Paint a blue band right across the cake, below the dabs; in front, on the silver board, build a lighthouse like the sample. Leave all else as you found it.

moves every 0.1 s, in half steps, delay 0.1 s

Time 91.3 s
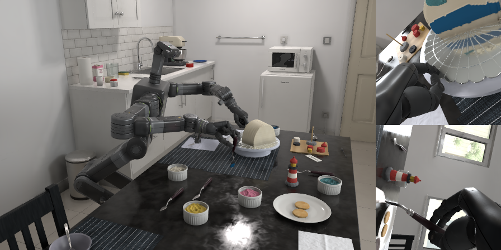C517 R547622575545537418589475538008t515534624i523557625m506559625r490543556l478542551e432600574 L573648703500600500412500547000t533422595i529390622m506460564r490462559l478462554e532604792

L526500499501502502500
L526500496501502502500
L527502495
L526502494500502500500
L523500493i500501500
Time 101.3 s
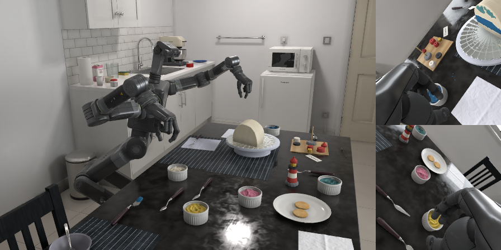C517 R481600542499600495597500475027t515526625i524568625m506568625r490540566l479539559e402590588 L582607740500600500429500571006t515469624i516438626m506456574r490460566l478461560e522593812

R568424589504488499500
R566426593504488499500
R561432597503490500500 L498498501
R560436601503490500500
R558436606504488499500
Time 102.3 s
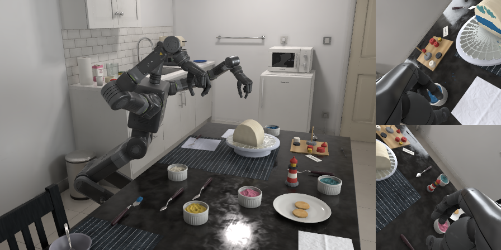C517 R511569592499600499600501495027t515526625i524568625m506568625r490540566l479539559e427568582 L582607740500600500429500571006t515469624i516438626m506456574r490460566l478461560e522593812

R506488519
R500496506
hold
hold
hold
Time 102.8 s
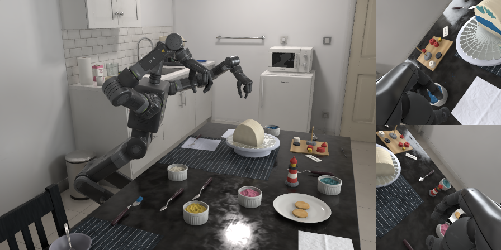C517 R512568594500600500600500496027t515526625i524568625m506568625r490540566l479539559e427566583 L582607740500600500429500571006t515469624i516438626m506456574r490460566l478461560e522593812

hold
R497496503
R494496502
hold
hold
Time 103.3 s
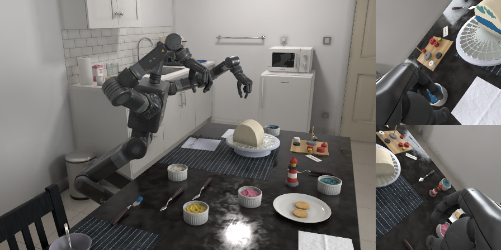C517 R512568594500600500600500496027t515526625i524568625m506568625r490540566l479539559e427566583 L582607740500600500429500571006t515469624i516438626m506456574r490460566l478461560e522593812

hold
hold
B499501497
B498502491
B497503483
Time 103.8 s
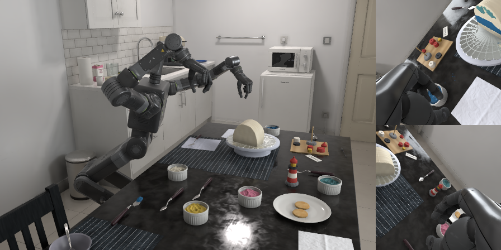C517 R511568594500600500600500495027t515526625i524568625m506568625r490540566l479539559e425566583 L582607739500600500430500571006t515469624i516438626m506456574r490460566l478461560e523594811

B495504476
B494505469
B492507462
B491508456
B490509450
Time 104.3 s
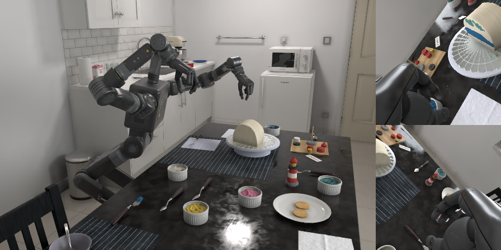C517 R493568589500600500599500483027t515526625i524568625m506568625r490540566l479539559e407566589 L581607724500600500439500579006t515469624i516438626m506456574r490460566l478461560e531593804

B490510444
B488512438
B487513434
B486513429
B486514424
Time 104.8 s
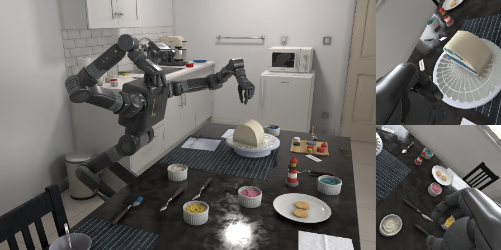C517 R458568586500600500592500461027t515526625i524568625m506568625r490540566l479539559e375566604 L575607698500600500458500591006t515469624i516438626m506456574r490460566l478461560e544593786

B485515421
B485516418
B484516415
B484516414
R500498503 B483516413
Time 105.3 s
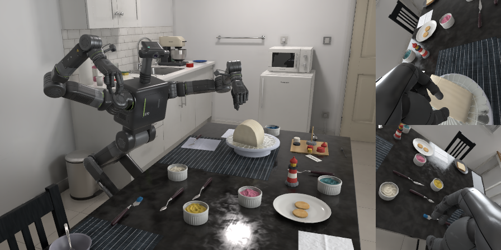C517 R418568592500600500579500438027t515526625i524568625m506568625r490540566l479539559e346566628 L560607669500600500484500599006t515469624i516438626m506456574r490460566l478461560e553593765

B483517412
B483517410
B484517411
B484517413
B484517414
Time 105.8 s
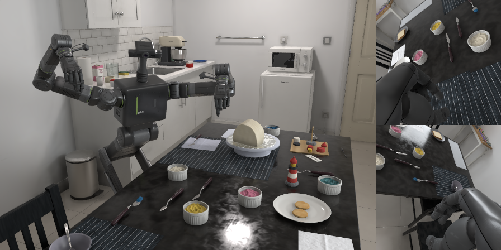C517 R370568615500600500553500415027t515526625i524568625m506568625r490540566l479539559e313566679 L530607639500600500519500598006t515469624i516438626m506456574r490460566l478461560e556593729

B484516415
B484515418
B485514421
B486514425
B487513431
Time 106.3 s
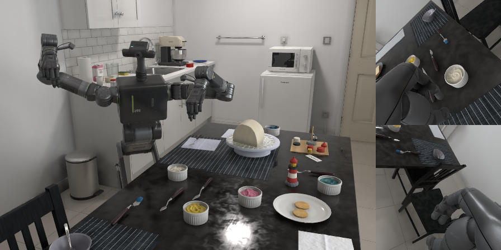C517 R341568643500600500528500404027t515526625i524568625m506568625r490540566l479539559e303566716 L501607624500600500544500590006t515469624i516438626m506456574r490460566l478461560e551593706

B487513435
B488512438
B489510445
B491508452
B492507458
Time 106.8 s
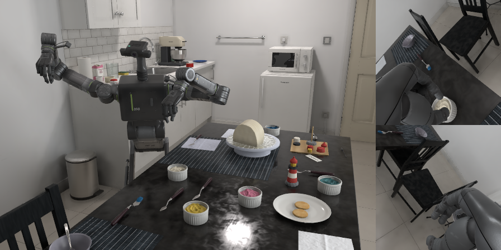C517 R323568672500600500507500400027t515526625i524568625m506568625r490540566l479539559e302566752 L476607618500600500563500578006t515469624i516438626m506456574r490460566l478461560e541593687

B493507463
B494506469
B495504477
B497503484
B498501492
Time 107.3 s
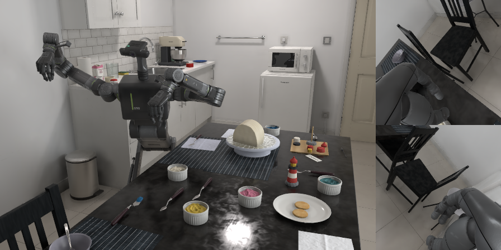C517 R316568688500600500495500400027t515526625i524568625m506568625r490540566l479539559e305566773 L462607617500600500571500570006t515469624i516438626m506456574r490460566l478461560e534593676

hold
hold
hold
hold
hold
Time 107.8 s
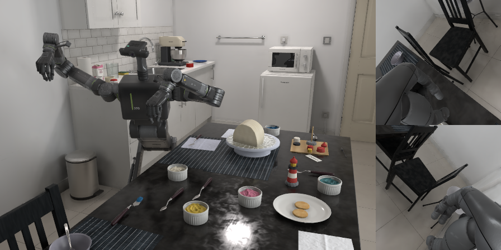C517 R316568689500600500495500400027t515526625i524568625m506568625r490540566l479539559e305566774 L461607617500600500572500570006t515469624i516438626m506456574r490460566l478461560e533593676

B498500499
B493501497
B485503495
B476505492
B467507488
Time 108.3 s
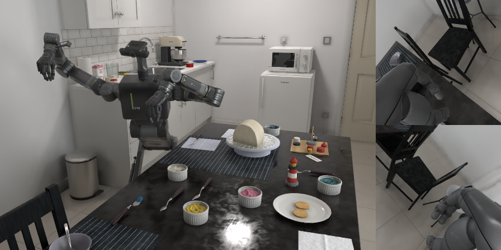C517 R316568695500600500493500400027t515526625i524568625m506568625r490540566l479539559e307566781 L460607621500600500572500569006t515469624i516438626m506456574r490460566l478461560e534593680

B459508485
B453510483
B447511481
B442513479
B437513477
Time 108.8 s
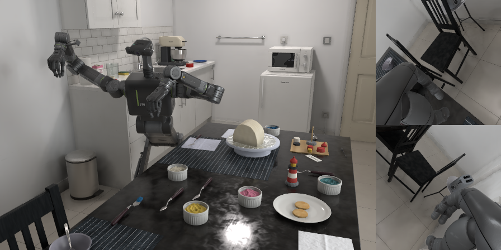C517 R319568728500600500487500401027t515526625i524568625m506568625r490540566l479539559e315566814 L458607645500600500577500564006t515469624i516438626m506456574r490460566l478461560e535593698

B433514476
B431515474
B428516473
B428516474
B426516474
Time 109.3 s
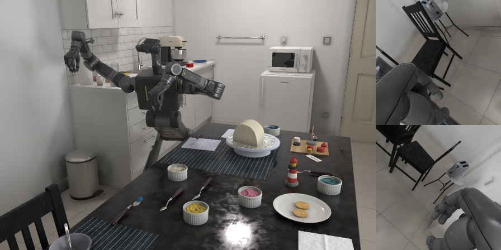C517 R327568774500600500478500402027t515526625i524568625m506568625r490540566l479539559e331566860 L458607678500600500582500557006t515469624i516438626m506456574r490460566l478461560e539593725

B428515474
B429515474
B433514475
B438513477
B442512479
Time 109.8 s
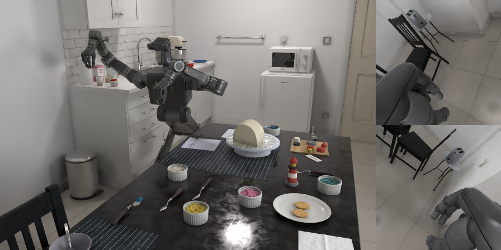C517 R339568819500600500469500405027t515526625i524568625m506568625r490540566l479539559e350566903 L460607712500600500587500549006t515469624i516438626m506456574r490460566l478461560e545593750

B447511481
B454510483
B461508485
B468507488
B475505491
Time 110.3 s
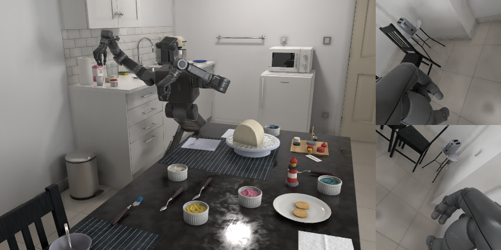C517 R349568846500600500464500407027t515526625i524568625m506568625r490540566l479539559e365566930 L464607733500600500590500544006t515469624i516438626m506456574r490460566l478461560e551593766

B484503495
B492501498
B497504501
B497511503
B493521507
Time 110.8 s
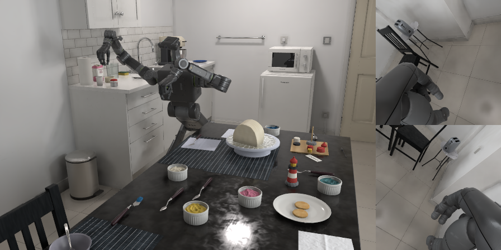C517 R351569850501600500463500407027t515526625i524568625m506568625r490540566l479539559e369566934 L466607736501600500590499543006t515469624i516438626m506456574r490460566l478461560e554594769

B489531511
B486540514
B483547516
B480554518
B478560520
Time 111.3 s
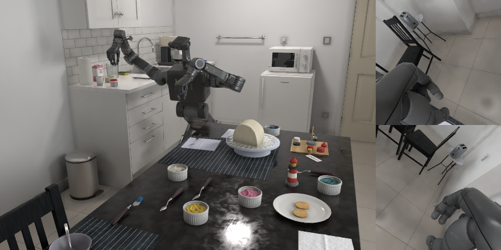C517 R376568843500600500468500405027t515526625i524568625m506568625r490540566l479539559e390566928 L496607734500600500588500548006t515469624i516438626m506456574r490460566l478461560e583594772

B477564522
B476566523
B475568523
B475567523
B476566523
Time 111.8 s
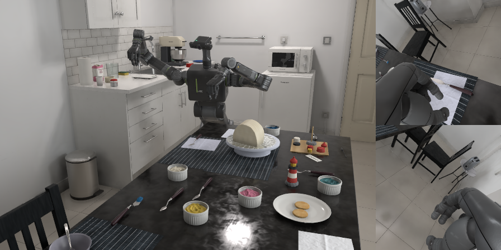C517 R417568833500600500475500403027t515526625i524568625m506568625r490540566l479539559e423566919 L545607735500600500584500555006t515469624i516438626m506456574r490460566l478461560e628593779

B477562522
B479558520
B481553518
B484546515
B487538513
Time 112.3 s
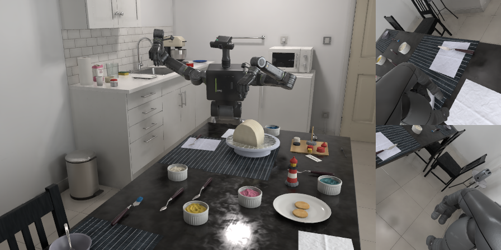C517 R452568828500600500482500402027t515526625i524568625m506568625r490540566l479539559e451566914 L587607739500600500580500561006t515469624i516438626m506456574r490460566l478461560e665593789

B490529510
B493519507
B497510503
B502505502
B510508505
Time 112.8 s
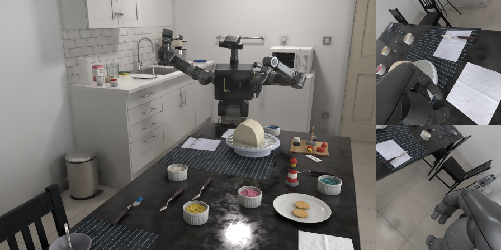C517 R463568827500600500485500401027t515526625i524568625m506568625r490540566l479539559e460566912 L600607741500600500578500562006t515469624i516438626m506456574r490460566l478461560e677593792

B519517510
B528527515
B535535518
B541541521
B546546524
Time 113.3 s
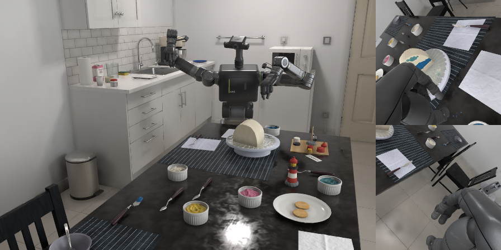C517 R478568803500600500490500401027t515526625i524568625m506568625r490540566l479539559e471566889 L619607725500600500575500567006t515469624i516438626m506456574r490460566l478461560e695594780

B548547526
B549548526
B547546525
B544543523
B539539521
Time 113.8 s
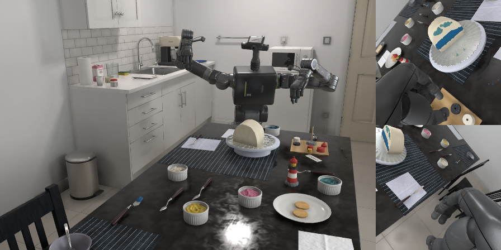C517 R507568765500600500499500400027t515526625i524568625m506568625r490540566l479539559e492566851 L655608700500600500568500573006t515469624i516438626m506456574r490460566l478461560e724593763

B534533518
B526525514
B518517509
B508508504
hold
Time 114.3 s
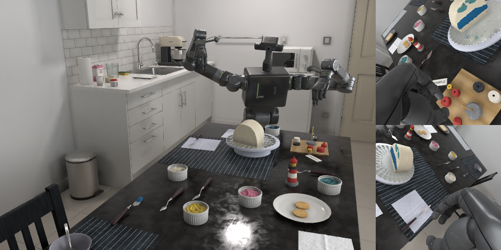C517 R523568748500600500503500400027t515526625i524568625m506568625r490540566l479539559e504566833 L673608689500600500565500576006t515469624i516438626m506456574r490460566l478461560e740593755

hold
hold
hold
hold
hold
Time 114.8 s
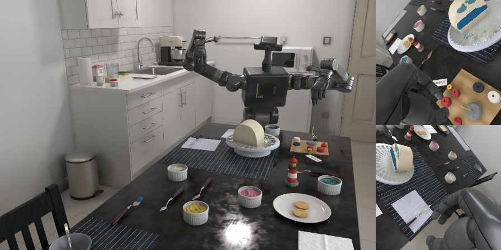C517 R521568749500600500503500400027t515526625i524568625m506568625r490540566l479539559e504566833 L672607690500600500565500576006t515469624i516438626m506456574r490460566l478461560e739593755

hold
hold
L499518498
L497542490
R503498500 L494572484500502500500
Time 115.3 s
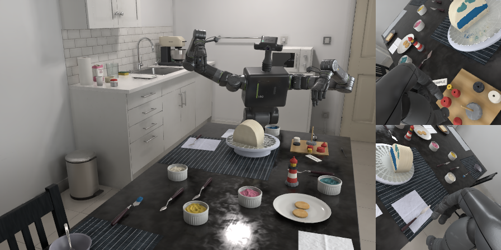C517 R522568749500600500503500400027t515526625i524568625m506568625r490540566l479539559e504566833 L672611689500600500565500576006t515469624i516438626m506456574r490460566l478461560e739596755

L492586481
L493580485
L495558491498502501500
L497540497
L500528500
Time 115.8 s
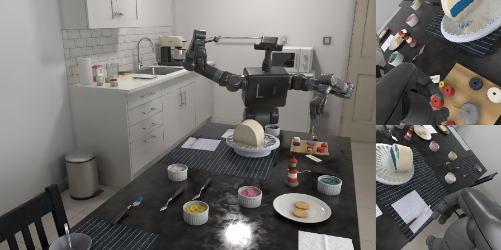C517 R522568749500600500503500400027t515526625i524568625m506568625r490540566l479539559e504566833 L670628685500600500566500575006t515469624i516438626m506456574r490460566l478461560e739604755

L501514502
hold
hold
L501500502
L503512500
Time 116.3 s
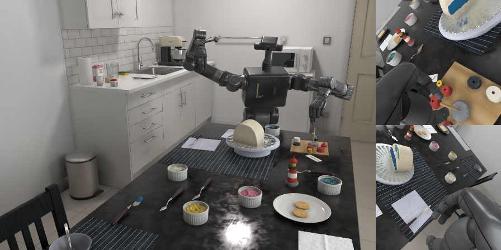C517 R522568749500600500503500400027t515526625i524568625m506568625r490540566l479539559e504566833 L670631685500600500566500575006t515469624i516438626m506456574r490460566l478461560e740606755

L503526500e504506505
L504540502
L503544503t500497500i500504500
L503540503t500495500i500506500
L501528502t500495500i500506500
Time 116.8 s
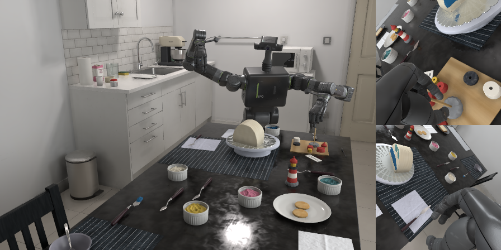C517 R522568749500600500503500400027t515526625i524568625m506568625r490540566l479539559e504566833 L670641685500600500566500575003t515466624i516441626m506456574r490460566l478461560e741609757

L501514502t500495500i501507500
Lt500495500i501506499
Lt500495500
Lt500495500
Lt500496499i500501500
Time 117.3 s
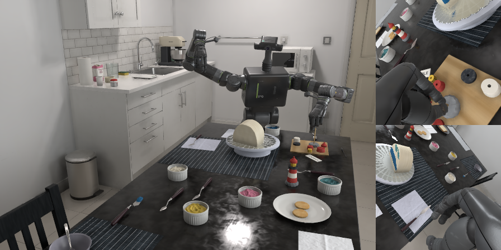C517 R522568749500600500503500400027t515526625i524568625m506568625r490540566l479539559e504566833 L670643685500600500566500575000t515462625i517450625m506457574r490460566l478461560e741610757

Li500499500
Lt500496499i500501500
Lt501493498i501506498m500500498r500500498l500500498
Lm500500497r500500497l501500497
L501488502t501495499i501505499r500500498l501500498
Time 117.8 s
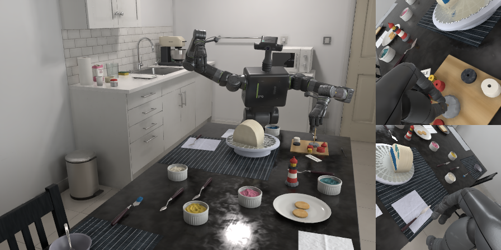C517 R522568749500600500503500400027t515526625i524568625m506568625r490540566l479539559e504566833 L670643685500600500566500575000t515459625i517448626m506456573r490460564l479461558e741610757

L501470502t500501500i500498500m500501500r499500500l501500500
L502456499500506500500t500508500i499492500m500500502r500500502l500500502
L502454496500518500500t500509499i498486501m500500503
L501464492500532500500i498491499r500500502
L502478487500544500500t500504500i499495499l500500501
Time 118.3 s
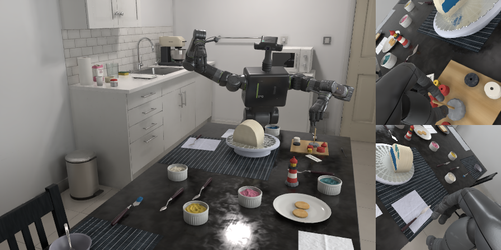C517 R522568749500600500503500400027t515526625i524568625m506568625r490540566l479539559e504566833 L670634684500600500575500567005t515467624i515438626m506457574r490460565l479461559e739607755

L503486485501552502500
L504490483501554502500
L503490485500556500500
L503490485499556498500
L504490486499550498500
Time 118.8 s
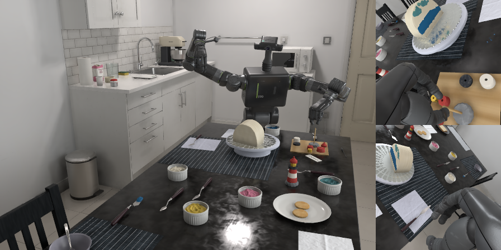C517 R522568749500600500503500400027t515526625i524568625m506568625r490540566l479539559e504566833 L670632680500600500597500525007t515469625i515438625m506457575r490460566l478461560e728606748

L504494489500540500500
L502494493498526501500
hold
hold
hold
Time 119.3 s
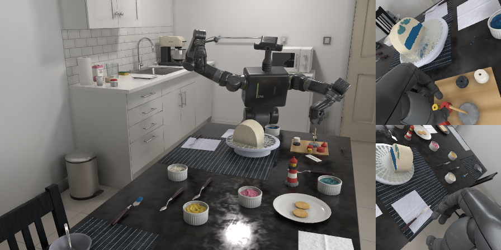C517 R522568749500600500503500400027t515526625i524568625m506568625r490540566l479539559e504566833 L670631678500600500600500505007t515469625i515438625m506457575r490460566l478461560e721604744

L504500502500500500500
L503502500
L503512500e503500500
L501526502
L503540503
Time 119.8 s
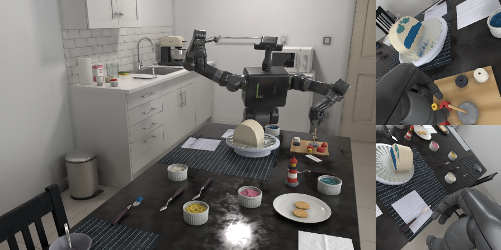C517 R522568749500600500503500400027t515526625i524568625m506568625r490540566l479539559e504566833 L671634677500600500600500505007t515469625i515438625m506457575r490460566l478461560e722605744

L503546503500500500500t500496500i500502501
L504540502t500494500i500504501
L504528502t500494500i501505500
L501514502t500495500i501507500
Lt500495500i501507500
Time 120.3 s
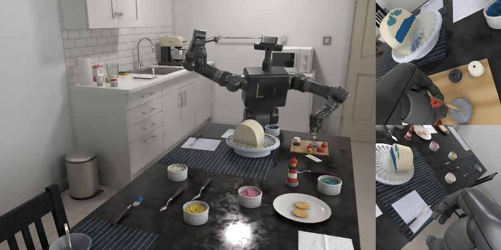C517 R522568749500600500503500400027t515526625i524568625m506568625r490540566l479539559e504566833 L671643678500600500600500505000t515463625i516443626m506457575r490460566l478461560e723610745

Lt500495500i501507500
Lt501496499m500500499
Lt501492497i501508497m500500497r500500497l501500498
Ll501500497
Lt500490497i501510497m500500497r500500497
